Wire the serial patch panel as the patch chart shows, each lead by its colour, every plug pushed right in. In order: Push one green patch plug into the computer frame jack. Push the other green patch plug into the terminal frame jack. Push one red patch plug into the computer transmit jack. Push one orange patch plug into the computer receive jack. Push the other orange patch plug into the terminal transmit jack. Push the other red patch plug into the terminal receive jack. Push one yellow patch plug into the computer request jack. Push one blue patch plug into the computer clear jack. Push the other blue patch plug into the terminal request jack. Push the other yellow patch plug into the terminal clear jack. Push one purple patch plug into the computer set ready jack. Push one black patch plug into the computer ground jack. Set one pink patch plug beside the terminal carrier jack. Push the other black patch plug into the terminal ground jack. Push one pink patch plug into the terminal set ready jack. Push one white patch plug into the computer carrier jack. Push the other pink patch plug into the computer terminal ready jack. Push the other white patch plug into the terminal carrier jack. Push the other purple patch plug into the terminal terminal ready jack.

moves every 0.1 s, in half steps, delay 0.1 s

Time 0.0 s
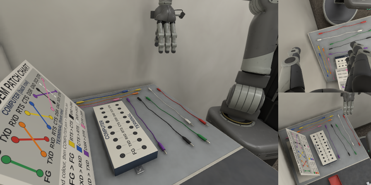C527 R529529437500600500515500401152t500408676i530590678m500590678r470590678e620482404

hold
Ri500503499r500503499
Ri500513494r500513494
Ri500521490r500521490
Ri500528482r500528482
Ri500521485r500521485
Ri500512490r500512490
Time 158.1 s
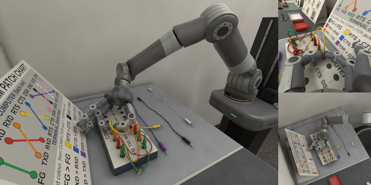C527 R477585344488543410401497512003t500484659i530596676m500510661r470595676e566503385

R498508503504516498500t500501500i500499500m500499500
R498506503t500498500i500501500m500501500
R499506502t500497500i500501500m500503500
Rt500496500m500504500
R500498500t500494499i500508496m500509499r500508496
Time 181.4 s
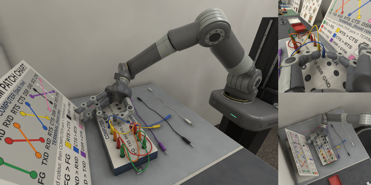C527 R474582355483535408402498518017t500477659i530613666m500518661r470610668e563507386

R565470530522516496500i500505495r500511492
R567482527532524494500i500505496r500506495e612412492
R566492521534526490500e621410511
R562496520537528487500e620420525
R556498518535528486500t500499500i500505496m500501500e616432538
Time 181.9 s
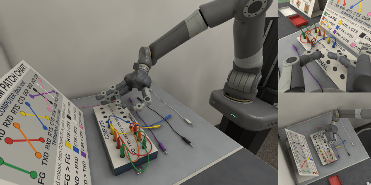C527 R491577363468557424407497537016t500479658i530618663m500518660r470624658e588486385

R551498515533526485500i500505496e603448548
R547498514533524485500i500505496e588458552
R542498513531524485500i500504497e573470543
R541500512526522484500
R537500510525522483500m500501500
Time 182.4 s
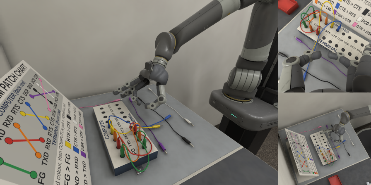C527 R505577368463580453418496558017t500478658i530624658m500519660r470624658e614472398

R539500508526522482500
R540500509524522480500
R543502512525524479500
R552504513529528474500
R561504515530530470500t500499500
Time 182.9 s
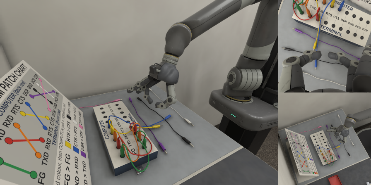C527 R517578372472594480433495574018t500478658i530624658m500520660r470624658e624470401

R569506518526532467500e519518420
R566514518524530468500e512522419
R549522511519522474500e496522430
R530524507511514481500
R514514505
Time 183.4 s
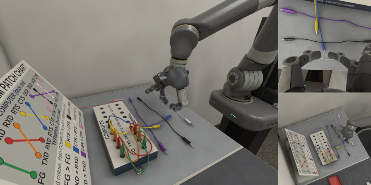C527 R533582377495600504452494588019t500478658i530624658m500520660r470624658e627474385

R503502502502502497500
hold
hold
R495518496500490500500
R489538495500482500500
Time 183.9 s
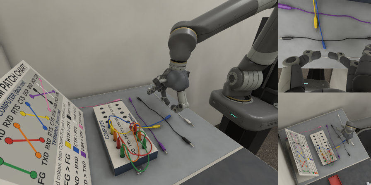C527 R534584377498600506453494588019t500478658i530624658m500520660r470624658e626475381

R486554492500482500500
R489560492500486500500
R494548495499492502500
R497530498
R500512500
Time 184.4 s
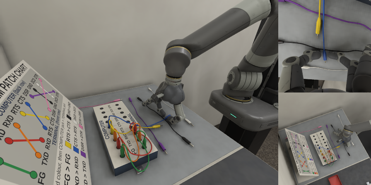C527 R531597375497600506442494581019t500478658i530624658m500520660r470624658e619479375

R500504500
hold
Rt500504501m500496500
Rm500495500
hold
Rt500504500m500495500
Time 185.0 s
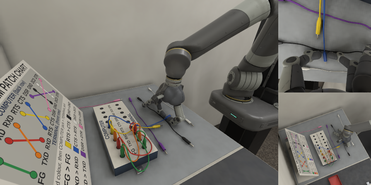C527 R531598375497600505442494581016t500479657i530624658m500519660r470624658e619479374

Rm500495500
Rt500504500m500495500
Rm500495500
Rt500499500m500499499
Rt500503499i500499501m500494497r500499501
Ri500497503r500496503
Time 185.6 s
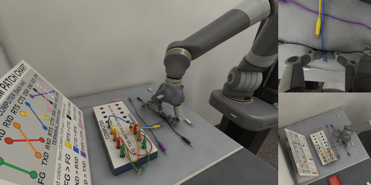C527 R531598375497600505442494581006t500483658i530624658m500512661r470624658e619479374

Ri500495504r500495505
Rt500503499i500495504r500495504
Rr500493505
Ri500495504
Ri500495504r500494504
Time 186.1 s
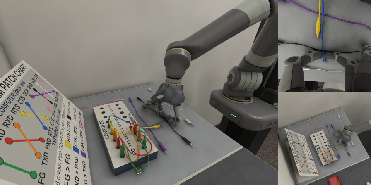C527 R531598375497600505442494581005t500483657i530618663m500511660r470616664e619479374

Rr500495503
hold
hold
R499492502
R499480502500502500500
R497462498495510506500t500503499m500495498r500499501
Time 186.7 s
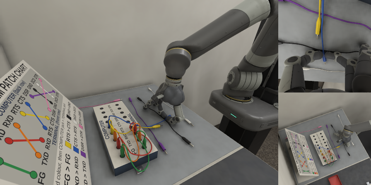C527 R531598375497600505442494581004t500483658i530613666m500510660r470611667e619479375

R490448493491520516500t500504498i500498501m500494497r500496503
R482446487488528523500i500496503r500494504e546482531
R474452481487536528500t500505497i500494504m500493496r500492505e549486528
R469460478488538531500i500494504m500492496r500492505
R466464478490538535500t500506497i500497502m500491495r500493504
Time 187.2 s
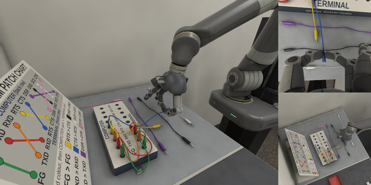C527 R528586373484599499458494591003t500483658i530611668m500510660r470607670e629475383

R465470477491538536500i500497502r500494503
R466474475494540535500i500497502
R465478477499538536500t500506497m500491495r500496501
R466482475501536536500
R466484478502536534500
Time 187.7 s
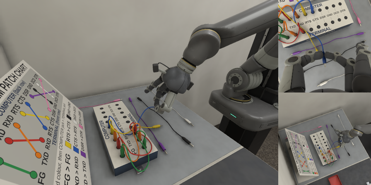C527 R516576366450586505501494600002t500484658i530605672m500510660r470597675e644483367

R467486481505534531500e529584405
R466488478506532529500e518588417
R465488477508534530500e511604414
R462490475511534533500t500504498m500494497r500499501e498618414
R458492472514534532500t500505498m500493497e482626420
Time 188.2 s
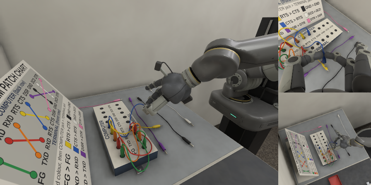C527 R507572361432568529536495593002t500484658i530604673m500510660r470595675e651508340

R454498474514534528500t500503499m500496498e465628430
R452510475514532525500i500502499r500503499e446632441
R449520478515530523500t500503498i500502498r500505498e434630455
R458530487511520515500m500494497r500503499e446600473
R473538500t500504497i500502499m500493496r500499500e468550489
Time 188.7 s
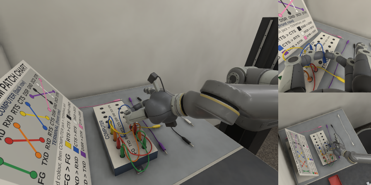C527 R494572354432543559564497577002t500484658i530605672m500510660r470597675e639544322

R488528506i500496502e490516497
R496512502t500503499m500496498
Ri500502498r500503499
Ri500510494m500495498r500505498
Rr500505498
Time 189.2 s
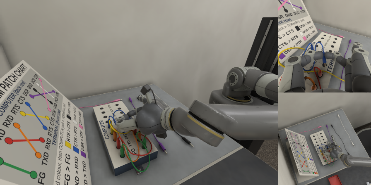C527 R490578354433541562567497574002t500484658i530598676m500510660r470596675e635551321

R497502500502494501500i500510493r500503498
R493504502500486503500
R490508503500484503500
R490510503502484501500t500504498m500494497
R494512501502488501500m500495497
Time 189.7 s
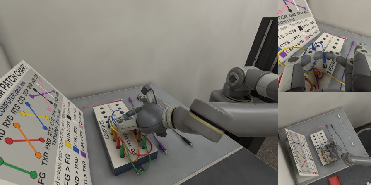C527 R488579354428540556561497580002t500484658i530606671m500510660r470601673e637550321

R498512503i500505497m500494497r500498501
R499510502t500505497i500504497m500493496r500496502
R503506500i500503498m500492495r500495503
R506502499t500506497m500491495
R507500498501500498500t500507496i500502499m500490494r500497502
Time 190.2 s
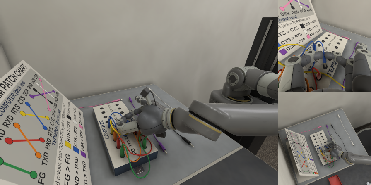C527 R488582355425540552556497583002t500484658i530606671m500510660r470599674e638549321

R507500498500500497500
R510500497r500498501
R511500495500500497500
R511500495
R511500495500500497500
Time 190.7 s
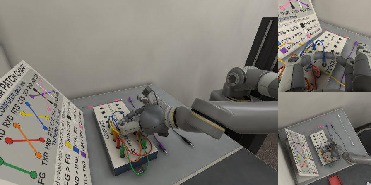C527 R489581354425541552556497583002t500484658i530608671m500510660r470596676e639547322

R511502495498500496500
R511502495
R510502497497500498500
R509502494
R510502497500500497500
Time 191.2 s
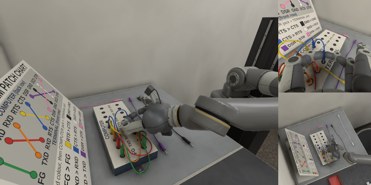C527 R492581353426544551556497583003t500484658i530608670m500510661r470595676e641544322

R510502497500502497500
R510502497498502496500
R507502498
hold
hold
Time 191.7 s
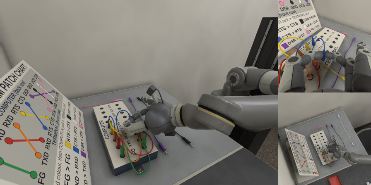C527 R494581352428547551556497583002t500484658i530608670m500510660r470595676e642542323

hold
hold
hold
hold
hold
R494494505502504504500
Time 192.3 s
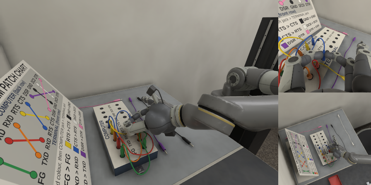C527 R494581352428547551556497582002t500484658i530608670m500510660r470595676e642542323

R487490508504508508500
R483492510504510508500
R483494513505510506500
R490498507505506504500
hold
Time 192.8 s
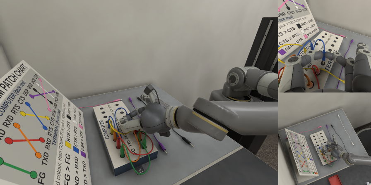C527 R491579355430541558562497578002t500484658i530608670m500510660r470595676e638549321

R500498500
hold
hold
R500506500
R501512498
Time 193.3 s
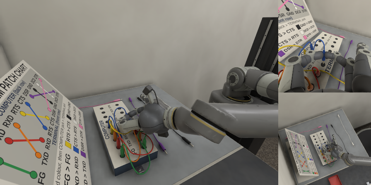C527 R490579355430540559563497578002t500484658i530608670m500510660r470595676e638550321

R501510498
R500508500
R500506500
R501506498
R505504496
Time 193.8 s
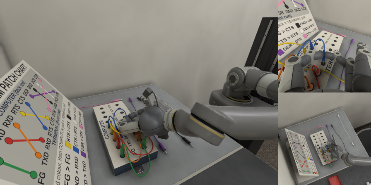C527 R491582355430541558563497578002t500484658i530608670m500510660r470595676e638551321

R505502496
R506502495
R506502495
R509504494
R510504493
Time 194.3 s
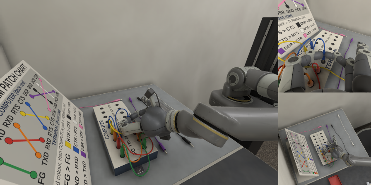C527 R492581354430541558563497578003t500484658i530608670m500510660r470595676e639552321

R510504493
R508504493
R505504496
hold
hold
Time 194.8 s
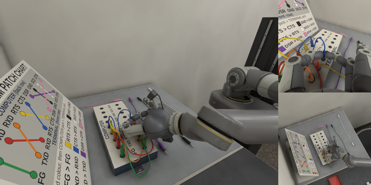C527 R494582352430540559563497578003t500484659i530608670m500510661r470595676e641553321

Rt500510495i500501499m500485492r500502499
Rt500516490i500503498m500475483r500505497
Rt500523484i500502498m500466473r500504498
Rt500524483i500499501m500465471r500501499
R501504498r500498501
Ri500496503r500497502
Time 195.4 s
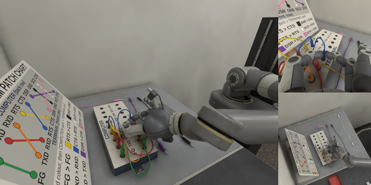C527 R494582352430540559563497578003t500484659i530609669m500510661r470598674e641553321

R500508500t500524482i500499500r500497501
R500510500
R503514500
R503518500
R501522498
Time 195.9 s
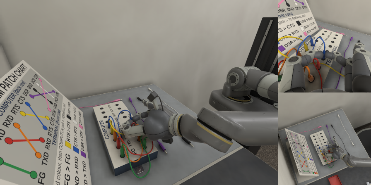C527 R494583352429540559563497578003t500484659i530603674m500510661r470595676e641554320

R500526500
R500528500
R502526501
R502526501
R503528502
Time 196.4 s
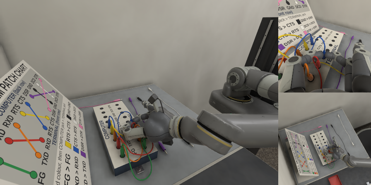C527 R494585352429540558562498578003t500484659i530602674m500510661r470595676e641555320

R500528500500502497500
R498528499
hold
R500528500
R502526501
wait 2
R502522501t500522485i500507495m500467474r500503499
R500516500t500512491i500508495m500482486r500514493
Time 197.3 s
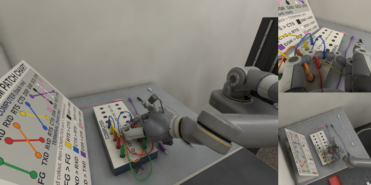C527 R494585352429540558562498578003t500484659i530602674m500510661r470595676e641555320

R500512500t500500497i500516489m500500496r500519490
R502506501t500495499i500522483m500508499r500522486
Ri500516487m500509500r500518487
R502498501t500495500m500509501r500513490
R503488500m500503500r500507494
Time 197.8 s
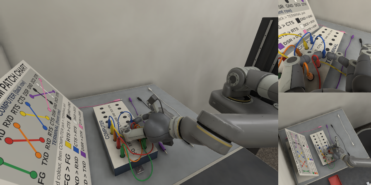C527 R494586352430541558563497578013t500481658i530619662m500517660r470620661e641554320

R507474500i500503497
R513458509498492493500i500503497m500499500
R516450522491484486500i500503497
R519456529487478481500t500500501i500503497
R516468529488472476500e516368549
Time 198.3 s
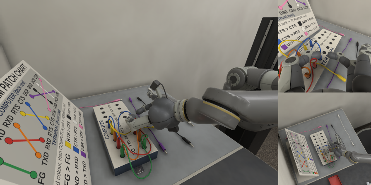C527 R497576355429548550556496583018t500478658i530617663m500519660r470624657e645542323

R516476526487470473500i500508493e508374557
R516480526487470473500t500501500e497376569
R516482526490470473500i500510491e488380581
R519486529492468470500i500505496e480386589
R523488529493466465500i500505496m500501500e473396592
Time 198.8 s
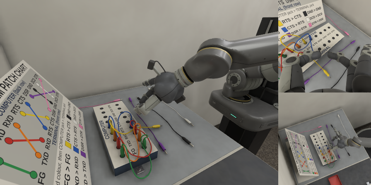C527 R501571361432568526531495595017t500478658i530621660m500519660r470624657e646506341

R526492526494464464500e467412590
R528498523495462462500i500501499e459424594
R531508518501462461500i500501499e451436591
R532516511504462461500e446452577
R530522500505462462500
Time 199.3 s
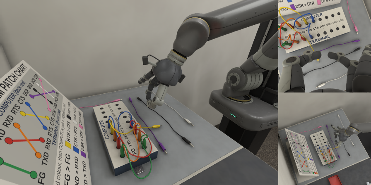C527 R511571367458591502490494599018t500478658i530623658m500519660r470624657e636482367

R527526490507462463500
R523532485511462464500
R518538479513464465500
R513538479513470472500
R507532483510478480500
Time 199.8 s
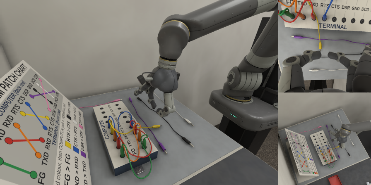C527 R518580363490600502454494589018t500478658i530623658m500519660r470624657e620481372

R504520491505488489500
hold
hold
R500498500500500500500
hold
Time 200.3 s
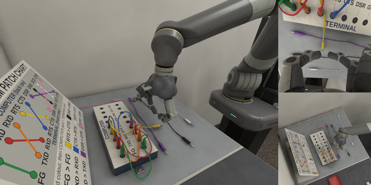C527 R519583362497600505447494584018t500478658i530623658m500519660r470624657e614484368

R500502500
R497512498495504506500
R493528492491508516500
R494540491490510517500
R495544494492508514500
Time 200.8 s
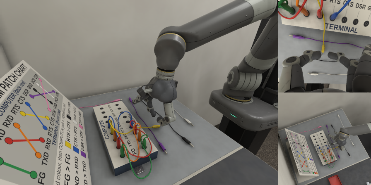C527 R518588361490600501450494587018t500478658i530623658m500519660r470624657e616484368

R495532496496504509500
hold
hold
R500510500
R500522500
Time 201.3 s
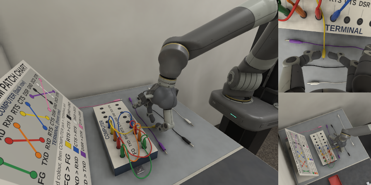C527 R517593360485599499453494588018t500478658i530623658m500519660r470624657e617484367

R500522500
R499516502
hold
hold
hold
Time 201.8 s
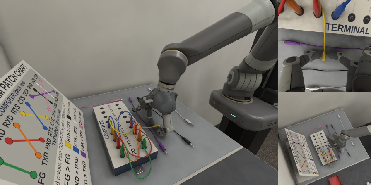C527 R517598360485599499453494588018t500478658i530623658m500519660r470624657e615485366

Rt500505500i500501499m500495500
hold
Rt500505500
Rt500504500m500495500
Rt500499500m500499500
Rt500500498i500501499m500497498r500499501
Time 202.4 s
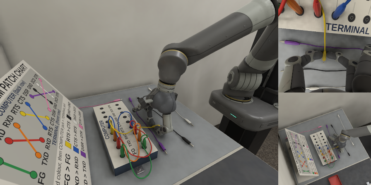C527 R517598360485599499453494588009t500483658i530623659m500515660r470624657e615485366

Rt500503497i500498502m500494496r500494505
Rt500505496i500494505m500491495r500493506
Ri500491507m500492496r500492506
Rt500506498i500491507r500492506
Ri500493505r500492506
